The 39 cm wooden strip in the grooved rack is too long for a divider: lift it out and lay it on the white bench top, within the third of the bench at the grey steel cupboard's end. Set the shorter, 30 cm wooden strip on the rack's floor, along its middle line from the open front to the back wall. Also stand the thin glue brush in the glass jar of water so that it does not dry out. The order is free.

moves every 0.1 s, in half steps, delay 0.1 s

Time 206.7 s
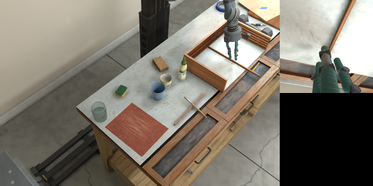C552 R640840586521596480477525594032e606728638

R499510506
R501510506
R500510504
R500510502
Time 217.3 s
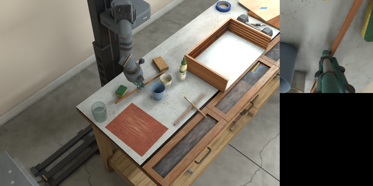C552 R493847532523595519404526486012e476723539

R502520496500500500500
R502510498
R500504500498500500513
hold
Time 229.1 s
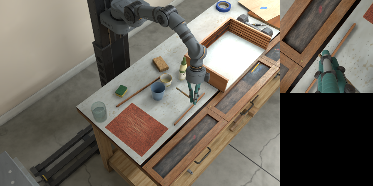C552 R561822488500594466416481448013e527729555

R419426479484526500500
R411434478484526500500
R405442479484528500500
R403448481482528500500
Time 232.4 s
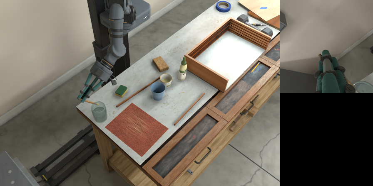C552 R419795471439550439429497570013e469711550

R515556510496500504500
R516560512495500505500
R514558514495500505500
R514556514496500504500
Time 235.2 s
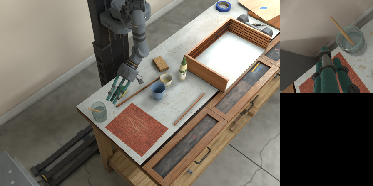C552 R460812482449562440426505567028e494713552

R610524507512496479500
R608526510512496479500
R606528510512496480500
R606530512512496480500
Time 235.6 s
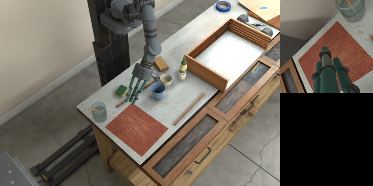C552 R484817484461574445425510566028e503713555

R606532512512496479500
R604532512512496479500
R604534514512496479500
R607534516512496479500
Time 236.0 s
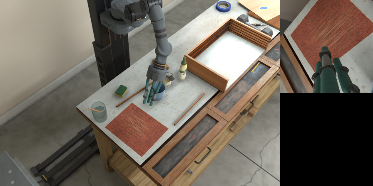C552 R507824487475583451426516565028e512717556

R605534518512496479500
R605532518512494479500
R603532520512494479500
R601534520514496478500
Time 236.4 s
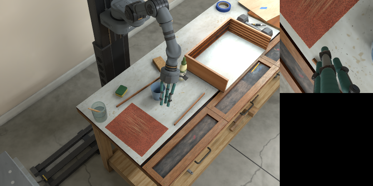C552 R531832491490590458426521564028e519722555

R601534522514496478500
R597534523512496479500
R583532520510496481500
R566528516508496483500
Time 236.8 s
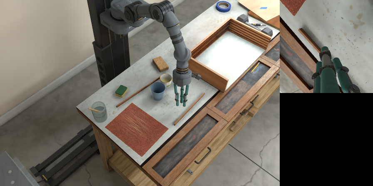C552 R553840495505594467428526564028e525729554

R542524511507498487500
R521520506
R506514503
hold
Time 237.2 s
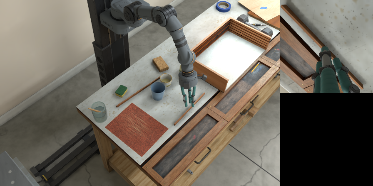C552 R562844497512595470429529564028e527733553

R498500500
hold
hold
R498504500
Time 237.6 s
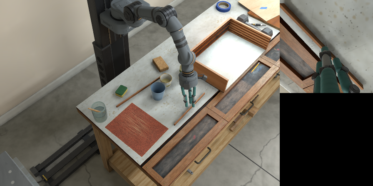C552 R562845498512595470429529564028e527733553

R498508498
R498510498
R498510498500498498500
R500510500
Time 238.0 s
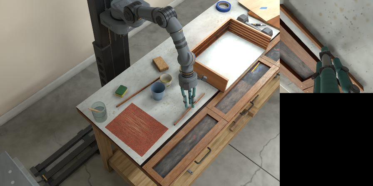C552 R561846497512595470429529564028e527735552

R500510500
R502508500
R500510500
R500510500
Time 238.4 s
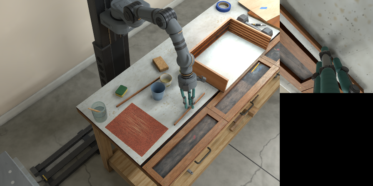C552 R561848497513595470429530564028e527736551

R500510500
R500510500
R500510500
R500508500
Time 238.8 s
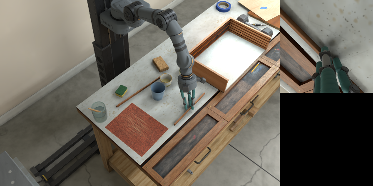C552 R561851497513595470429530564028e528737551

R500500500
hold
hold
hold
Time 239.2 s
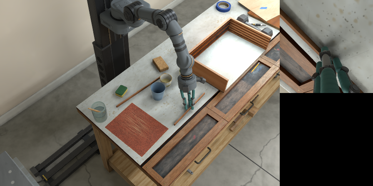C552 R561851497513595470429530564028e527737551

hold
hold
R500504500
R500506500500500500472
hold
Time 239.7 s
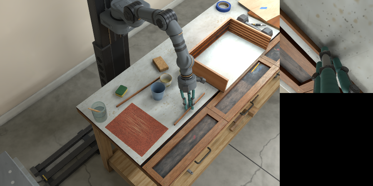C552 R561851498513595470429530564026e528737551

R500506498
hold
hold
hold
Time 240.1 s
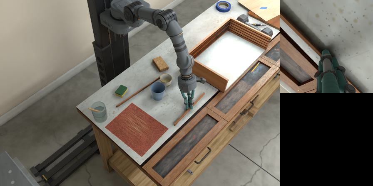C552 R561851498513595470429530564013e528738551

hold
hold
R498490500
R500472500502498502500
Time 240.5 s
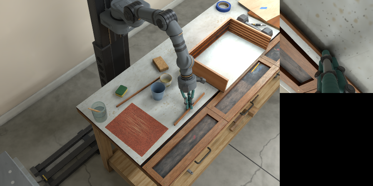C552 R561850497513595470429530564012e527737551

R502444502500492504500
R505424507500484504500
R510408515501476506500
R517402522501468508500
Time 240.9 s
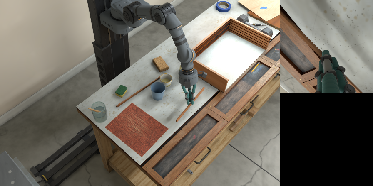C552 R562835499514595472421528555012e524727555

R526406531501466508500
R535414540499464508500
R546424551499464508500
R553432560501464510500
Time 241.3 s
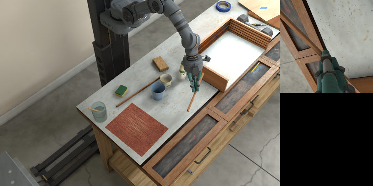C552 R570816507515596475408523532012e523717563

R560444567501466510500
R565458573501470508500
R569474576501472506500
R572486578501472506500
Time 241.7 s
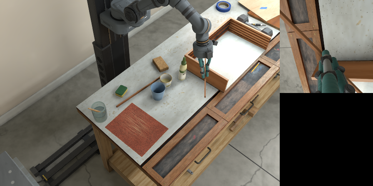C552 R583806523515597479402517509012e529714573

R572496578499472506500
R570506578499474506500
R568516581500476504500
R568522579500474504500
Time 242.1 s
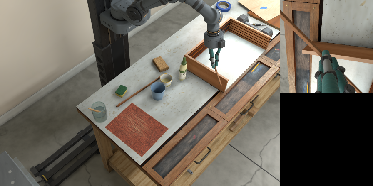C552 R599807541514597482401512489012e539717581

R565528577500474504500
R563536577498474504500
R561542577498472504500
R557546578501472506500
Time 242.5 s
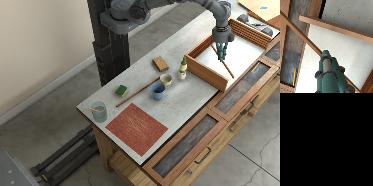C552 R613814558513598485405508469012e551724590

R553550576501472506500
R551554575498472504500
R547558573498472504500
R543562574501470506500
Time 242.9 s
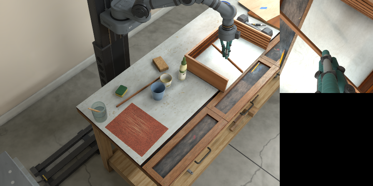C552 R624826575511599487414503449012e562736599

R539564572501472506500
R534564568500474504500
R525558559498478502500
R516548547498482502500
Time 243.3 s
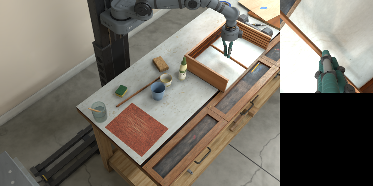C552 R631840589509599489426500433012e569749607

R508536531500490502500
R504526516502496500500
R501514506
hold
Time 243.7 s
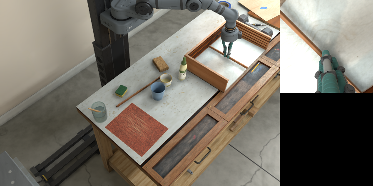C552 R633846594509599490429499429012e571753610

hold
R498506502500498500500
R496512504500496500500
R498512504
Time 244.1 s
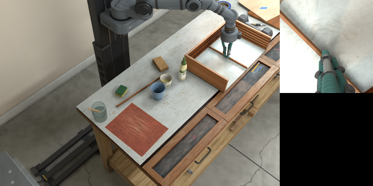C552 R632847594509599490430500428012e571753610

R500508502500498500500
hold
R500502500500500500513
hold
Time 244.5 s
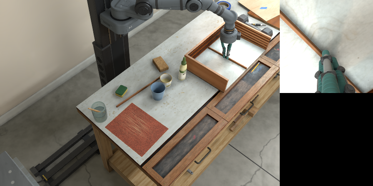C552 R632849595509599491431500428013e571754610

hold
hold
hold
hold
R500488500
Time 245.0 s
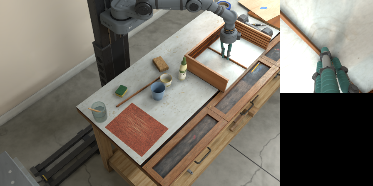C552 R632849595509599490431500428025e571754610

R500474500500500500540
R496454500500500500540
R492436503500500500540
R480422504500500500540
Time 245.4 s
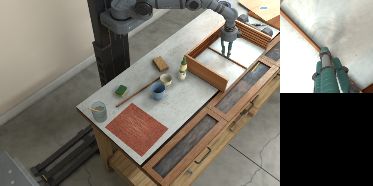C552 R632841595510599490431500428033e569746610

R468416506500500502540
R463414508500500502535
R465418510e464436500
R469432510e466450500
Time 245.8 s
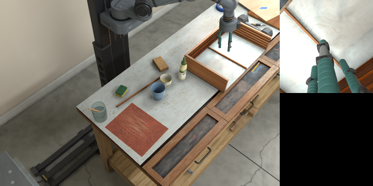C552 R625823596510599490431500428067e561730610

R474446505e474464499
R482464504
R488478503
hold
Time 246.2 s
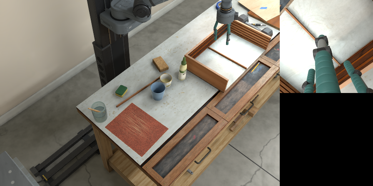C552 R620812598510599490431500428080e556723610

R500498500
hold
R500500500
hold
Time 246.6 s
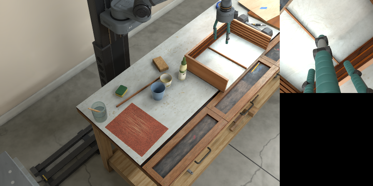C552 R620811598509599490431499428080e556723610

hold
hold
hold
hold
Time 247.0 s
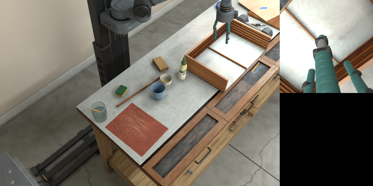C552 R620811598509599490431499428080e556723610

hold
hold
hold
hold
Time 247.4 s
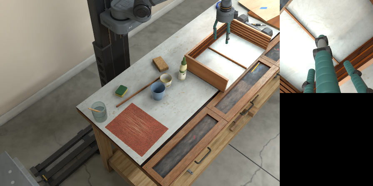C552 R620811598509599490431499428080e556723610

done
